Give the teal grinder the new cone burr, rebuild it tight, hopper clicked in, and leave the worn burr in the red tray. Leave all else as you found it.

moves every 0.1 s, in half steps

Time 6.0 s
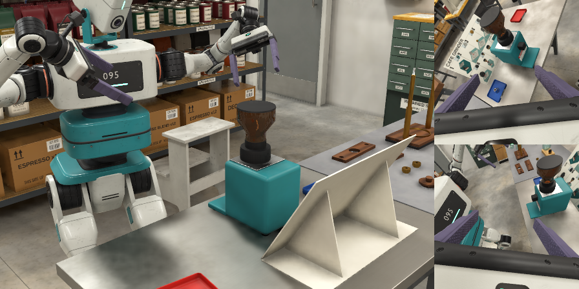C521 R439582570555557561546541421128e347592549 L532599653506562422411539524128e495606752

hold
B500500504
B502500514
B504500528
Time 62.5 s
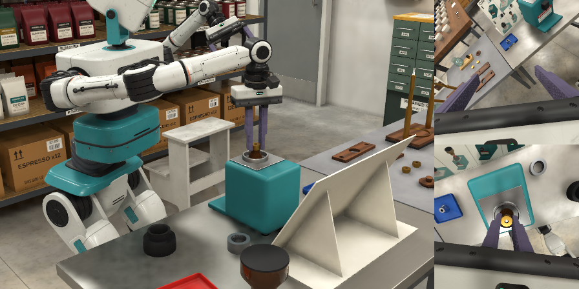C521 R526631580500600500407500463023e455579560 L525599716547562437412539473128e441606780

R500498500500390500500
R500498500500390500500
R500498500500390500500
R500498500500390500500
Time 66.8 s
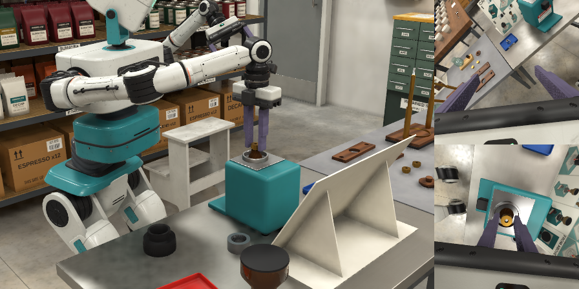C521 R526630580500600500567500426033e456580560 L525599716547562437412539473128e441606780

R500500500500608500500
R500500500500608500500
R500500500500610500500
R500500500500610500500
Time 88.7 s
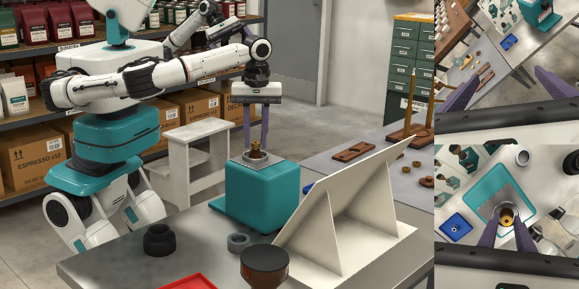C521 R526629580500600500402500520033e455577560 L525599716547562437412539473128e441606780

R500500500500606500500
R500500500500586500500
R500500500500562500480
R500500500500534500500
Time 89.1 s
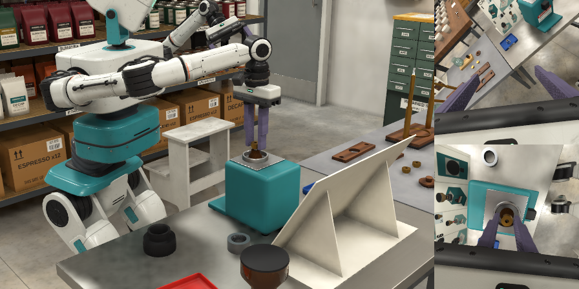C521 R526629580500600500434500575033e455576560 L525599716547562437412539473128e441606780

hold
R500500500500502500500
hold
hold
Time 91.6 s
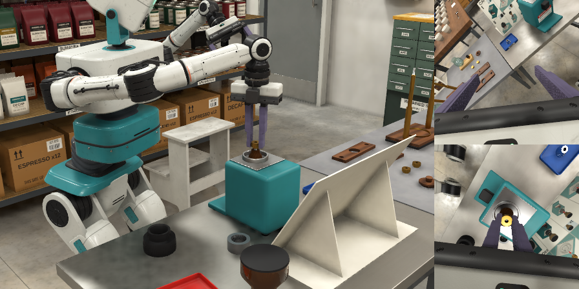C521 R526628580500600500596500474022e456579560 L525599716547562437412539473128e441606780

R500496500500396500500
R500502500500426500500
R500504500500460500500
R500502500500482500500
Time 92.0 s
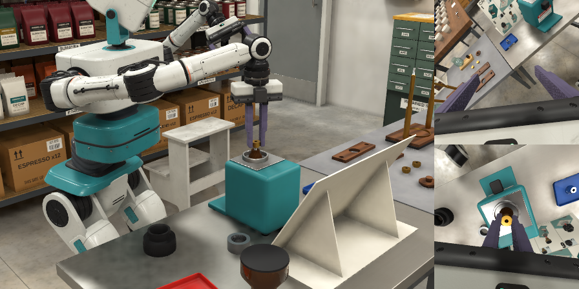C521 R526628580500600500598500521022e456579560 L525599716547562437412539473128e441606780

hold
hold
R500480500
R496462499500502500500
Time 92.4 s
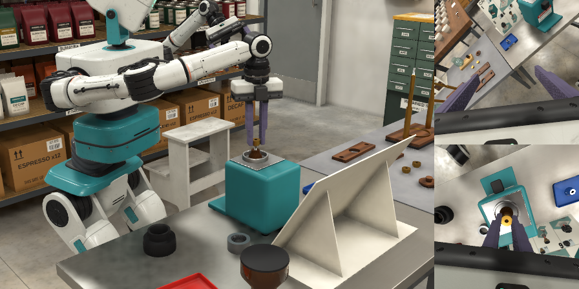C521 R526626580500600500598500522022e456578561 L525599716547562437412539473128e441606780

R484460492500514500500
R468472482500530500500e473476469
R443496469500546500500e453486438
R423522459500558500500
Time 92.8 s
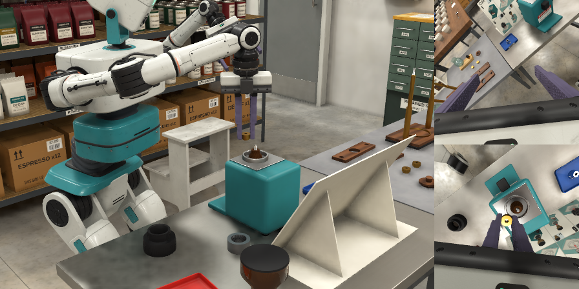C521 R517622575501600499600499495022e450574553 L525599716547562437412539473128e441606780

R416544456502566501500
R420558458503568503500
R425570462501568503500
R430578464501568503500
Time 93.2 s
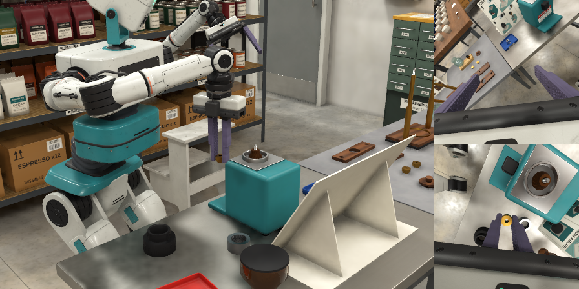C521 R500636566501600499585499447022e434580537 L525599716547562437412539473128e441606780

R438582466502568501500
R443586469502570501500
R448592472500570500500
R455596477500568500500
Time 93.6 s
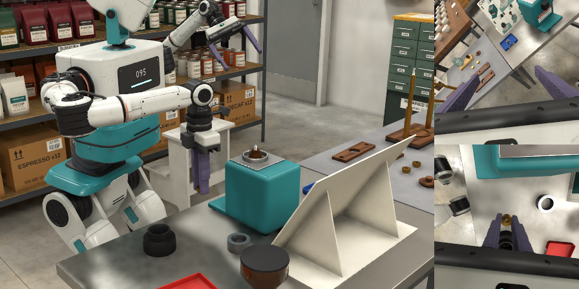C521 R488655559500600500546499411022e421589528 L525599716547562437412539473128e441606780

R463598480500568500500
R468598482500566500500
R476588489500558500500
R488574493500548500500
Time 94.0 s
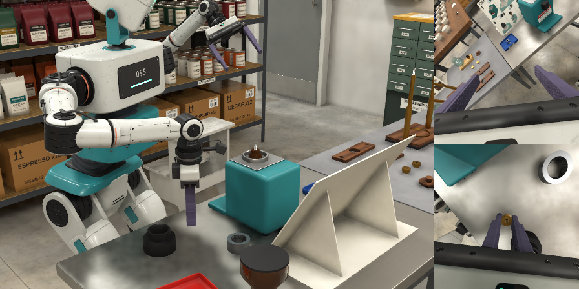C521 R481676556500600500501500400022e414599526 L525599716547562437412539473128e441606780

R495552496500528500500
R498534499
R500516500
hold
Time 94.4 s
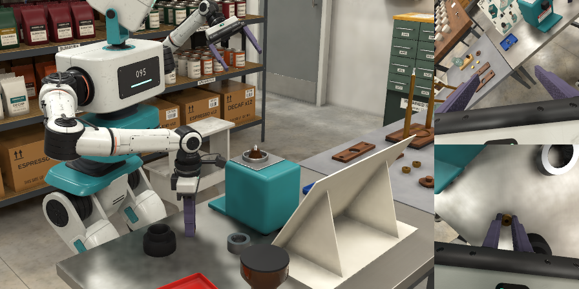C521 R481682556500600500493500400022e413602526 L525599716547562437412539473128e441606780

hold
R500502500500500500523
hold
hold
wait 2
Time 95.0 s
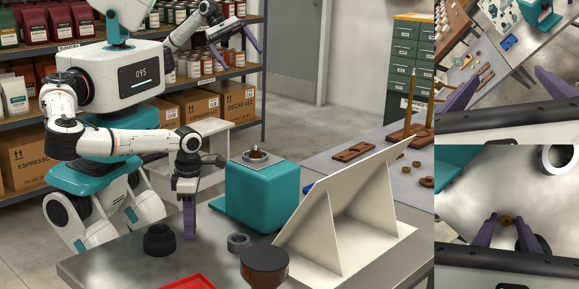C521 R481682556500600500493500400045e413602526 L525599716547562437412539473128e441606780

hold
R502496501500500500503
R502476501501500498500
R504452501500500496500
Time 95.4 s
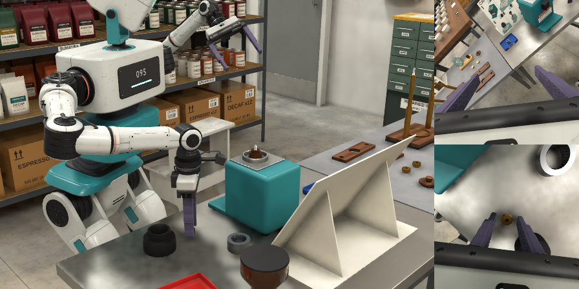C521 R481679556501600500493500400048e413602526 L525599716547562437412539473128e441606780

R512428507500498483500
R525412513501494473500
R534404519502494467500
R541402522500494464500
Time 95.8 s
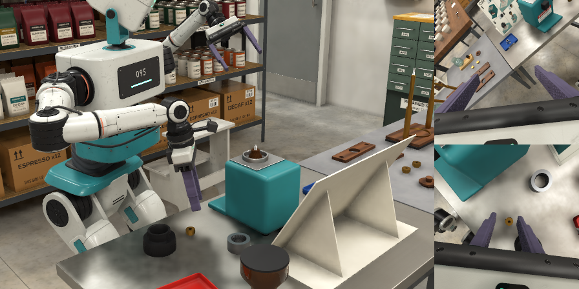C521 R487659559522597500497501400048e407596524 L525599716547562437412539473128e441606780

R544404525500494464500
R545406527502492467500e484476496
R549408529502492467500e492476499
R552408532500494464500e499476502
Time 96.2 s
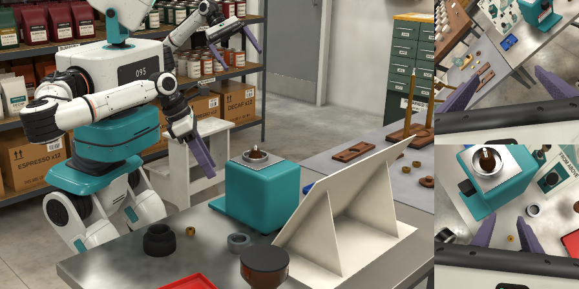C521 R498639565547588503502502400048e404591523 L525599716547562437412539473128e441606780

R555412535500494464500
R562412540500494464500
R567426544502494467500
R569436545502494467500
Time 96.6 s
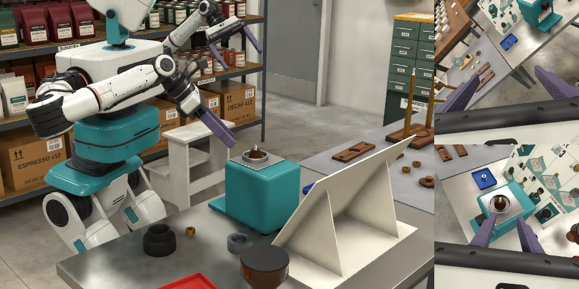C521 R512621574568573505507501400048e408588524 L525599716547562437412539473128e441606780

R558458539501494473500
R542478530501496481500
R522492516500498489500
hold
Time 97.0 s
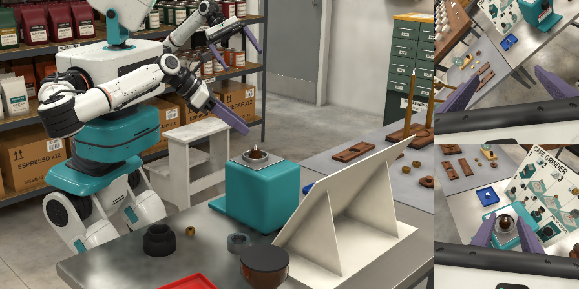C521 R519616579576564507510500400048e413589526 L525599716547562437412539473128e441606780

R500500500501500498500
hold
R503504499
R517518500
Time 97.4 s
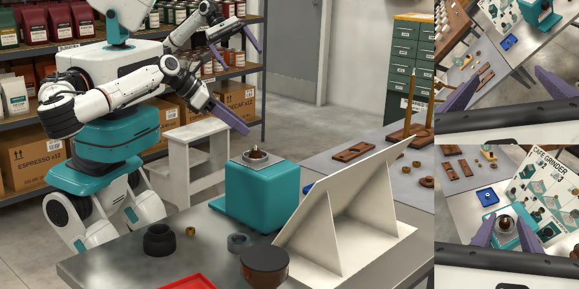C521 R520617579577564507509500400048e413589525 L525599716547562437412539473128e441606780

R535534502
R541550504
R535558504e524520509
R519550501e512518502
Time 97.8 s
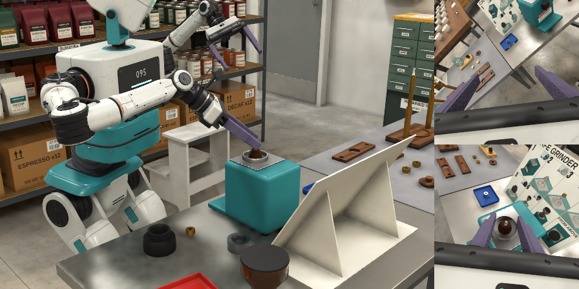C521 R528628580576564507510500400048e419593527 L525599716547562437412539473128e441606780

R506534500
R500518500
hold
hold
R500500500500500500460
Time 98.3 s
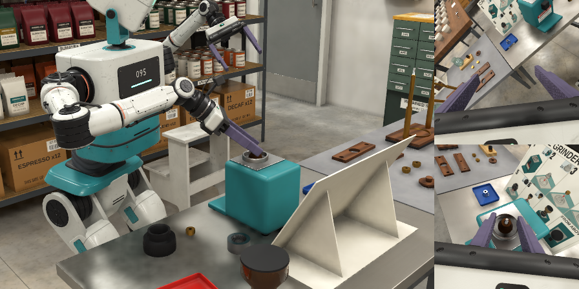C521 R528631580577564507510500400048e419596527 L525599716547562437412539473128e441606780

R500500500500500500460
R500500500500500500460
R500500500500500500467
hold
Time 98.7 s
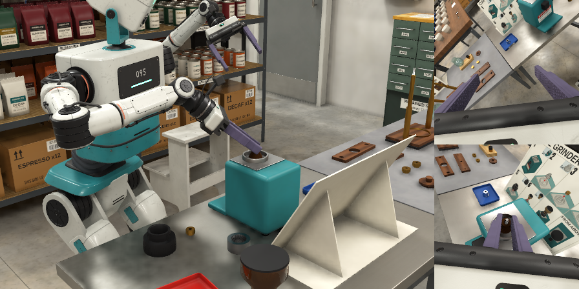C521 R528631580577564507510500400021e419596527 L525599716547562437412539473128e441606780

hold
R500498500
R500486500
R500470500
R500454500
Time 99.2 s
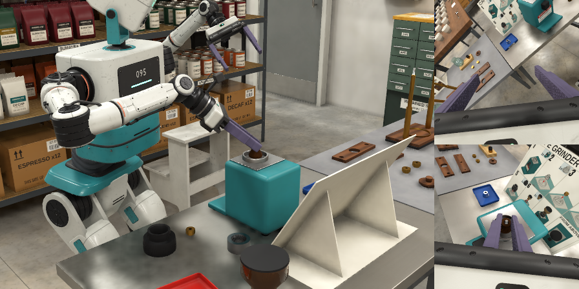C521 R528628580576564507509500400021e419595527 L525599716547562437412539473128e441606780

R500446500
R500448500
R500454500
R500474500
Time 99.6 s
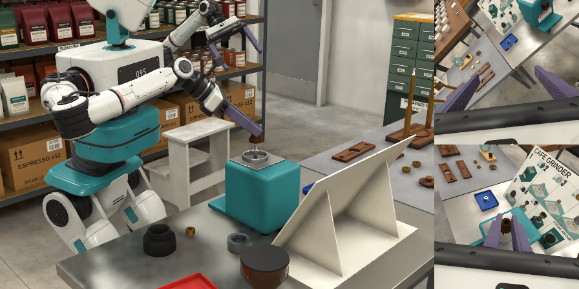C521 R528617580576564507510500400021e420590528 L525599716547562437412539473128e441606780

hold
hold
R489500477500506500500
R478502449500512500500
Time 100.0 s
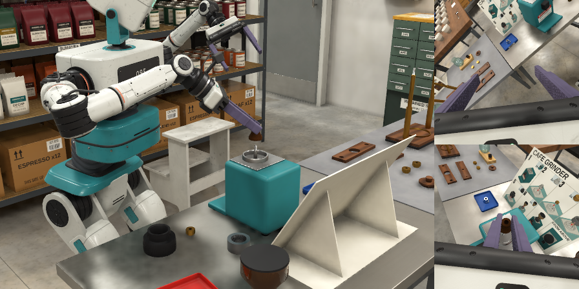C521 R527616578577564506508500400021e419589527 L525599716547562437412539473128e441606780

R468506424500518500500e447498483
R461512409500522500500
R458518401500524500500
R456524399500526500500
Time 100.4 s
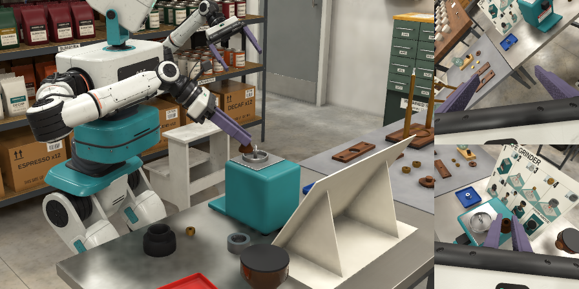C521 R519619559577564494492500400021e405591523 L525599716547562437412539473128e441606780

R458530399500526500500
R457534403500524500500
R458538406499524502500e442510496
R458542406499526502500e447506500
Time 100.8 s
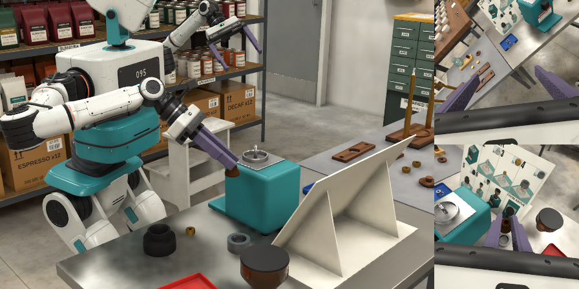C521 R510626538574564480474500404021e391594522 L525599716547562437412539473128e441606780

R460546406500526500500e448510502
R459550408500526500500
R458552410500526500500
R460556413500526500500
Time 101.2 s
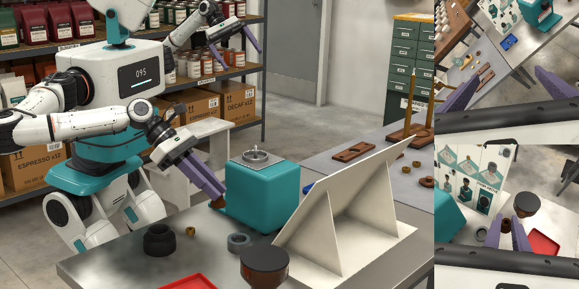C521 R500637517569564466455500411021e381597523 L525599716547562437412539473128e441606780

R461560415500524500500
R460562417500524500500
R461566420498526499500
R464570423498526499500
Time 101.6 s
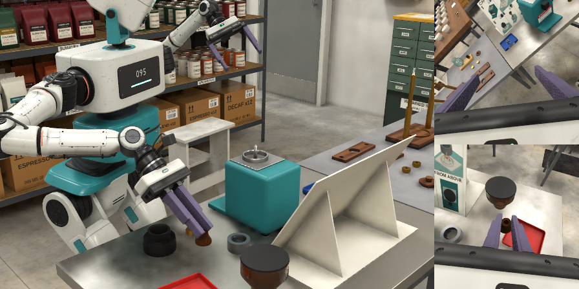C521 R492651499561564453439500421021e376600524 L525599716547562437412539473128e441606780

R465574427500526500500
R467574434500524500500e511514500
R474570450499520502500e520516499
R485560467500516500500e520516499
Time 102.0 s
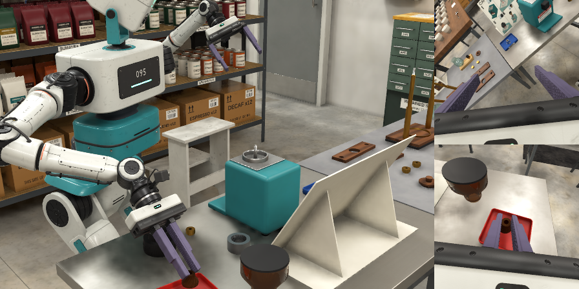C521 R485667485552564443426500433021e378604524 L525599716547562437412539473128e441606780

R491548484500510500500
R497532497
R497516501
hold
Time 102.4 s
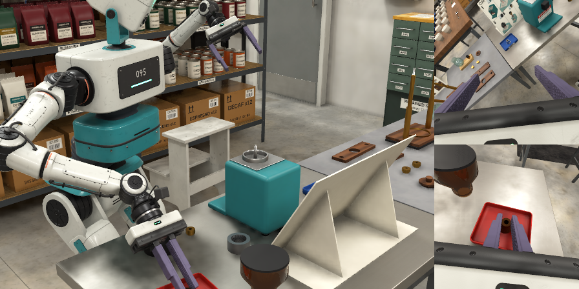C521 R484675482549564441423500436021e380606524 L525599716547562437412539473128e441606780

hold
R500504500502500501523
hold
hold
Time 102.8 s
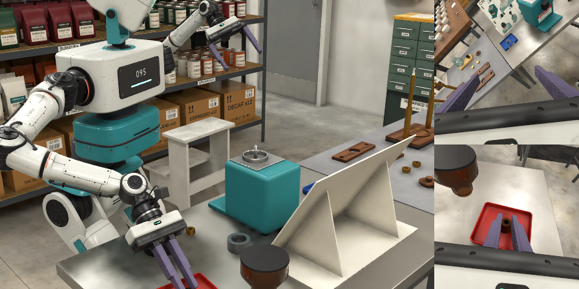C521 R484675482549564441423500436021e380606524 L525599716547562437412539473128e441606780

hold
hold
hold
R502494501 L501500498501502498460
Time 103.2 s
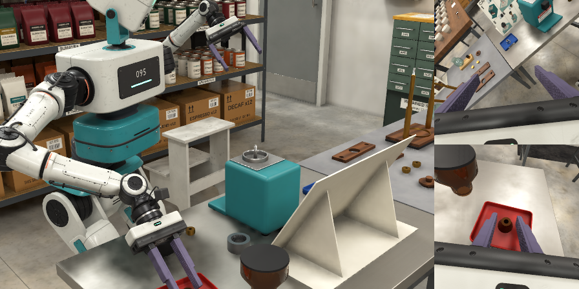C521 R484676483549564441423500436044e380606524 L525599716547562437412540473128e441606780

R502474501 L506506489512514485460
R499454502499500502504 L512514479524528470460
R500448513504494508500 L519522466536542456460
R500452528508488514500 L523526460545554442460
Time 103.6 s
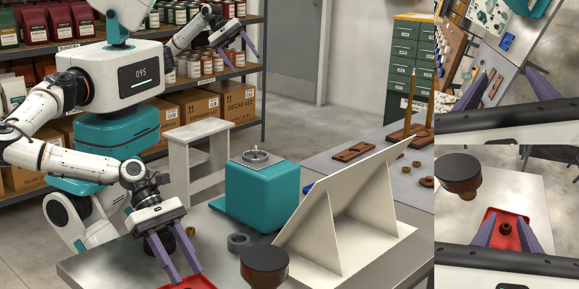C521 R484666485549567444425499434048e378604524 L528602710548562438423564506088e445608780

R500460551509482521500 L527528455549560437460e539520499
R499468572513476524500 L527530455551562436500e541516498
R499476583514476526500 L527530455551562436500e537508499
R499486585514476526500 L525530454551562436500e530498498
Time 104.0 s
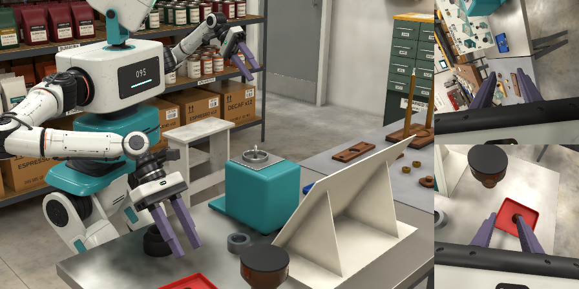C521 R484660501544580458438493422048e379600523 L534609700549562439476577559048e453611780

R500494587514476526500 L525530454553562436500e532494499
R499498589514476526500 L525528454553560436500e537494499
R497504589514476526500 L527528455553560436500
R497508589514476526500 L527528455555562437500
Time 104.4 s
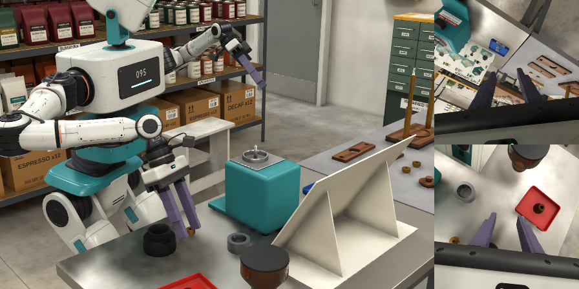C521 R483660520533591474456491411048e386598522 L540615690551562441541542580048e461609780

R497510589514476526500 L525530454555562437500
R495514588514476526500e555492501 L525530454554562439500
R494520585514476526500 L527528455554562439500e545480493
R495524583514476526500 L527528455554562439500e548482490
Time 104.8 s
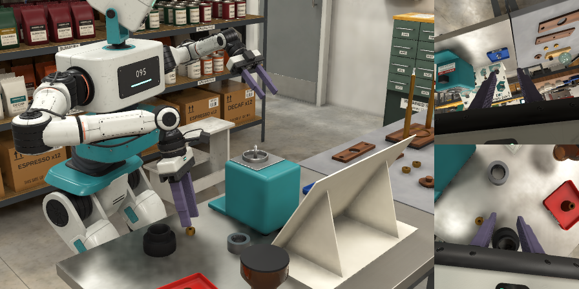C521 R482663539518598488475493403048e398597522 L546622679552563442582482554048e471603779

R496528581514476526500 L527530455554560439500e550476486
R495528577514476524500 L527530457556560440500e550476486
R497526561512482519500 L527528457556562440500e552480481
R497520544508488514500 L527528455556562440500
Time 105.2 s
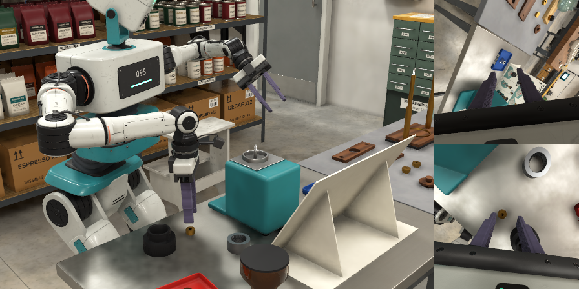C521 R482669554502600499491499400048e410599525 L552628669554563444574433496048e482599775

R498510523504494508500 L527528455558562440500
R500502506501498503500 L525530454558562440500
R500500500 L525528454557562442500
L527528455557560442500
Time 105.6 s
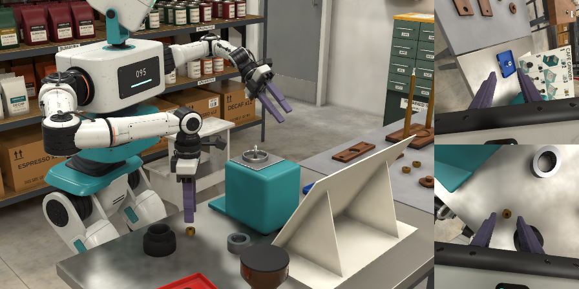C521 R481669556500600500493500400048e413600525 L558635659555563445524425438048e495594768

L527530455557562442500
L525530454559562443500
L525528454559562443500
L527528455559560445500e547484449
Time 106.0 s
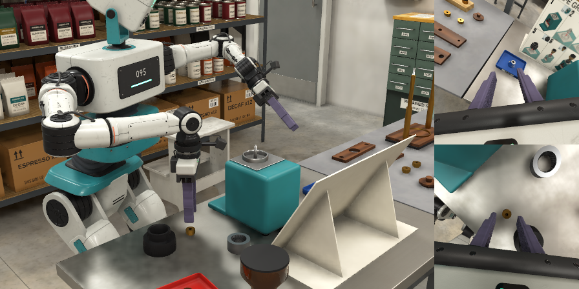C521 R481669556500600500493500400048e413600525 L564642648557563447462463415048e506593759

L528532453552554451500
L532532448543544458500
L536542437526522475500
L543546424510504491500
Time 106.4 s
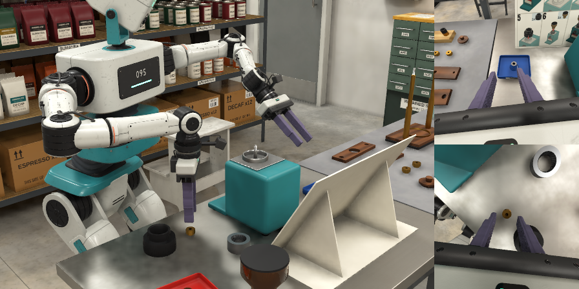C521 R481669556500600500493500400048e413600525 L571650635559562449435499424048e517590745

L546550421503496499500
L543548424501496498500
L534538438499496497500
L525526456498496499500
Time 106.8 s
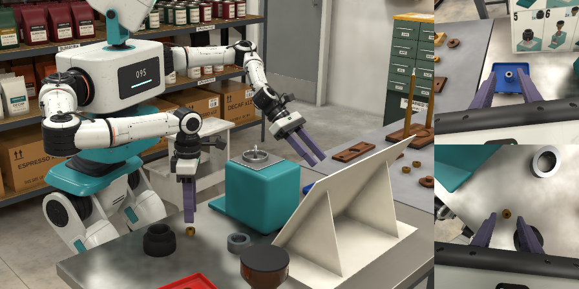C521 R481669556500600500493500400048e413600525 L580660620561562451437501422048e526594725

L515512478
hold
hold
L499500502
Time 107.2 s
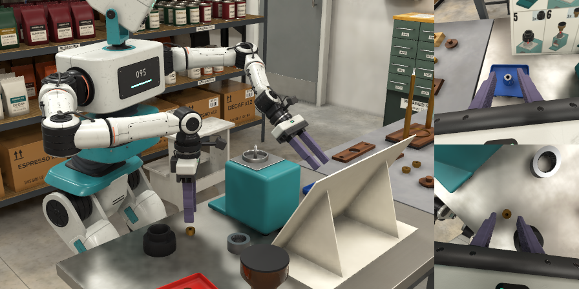C521 R481669556500600500493500400048e413600525 L581660619561562451438500422048e527595722

L503504499
L514516490
L524532481
L527548478
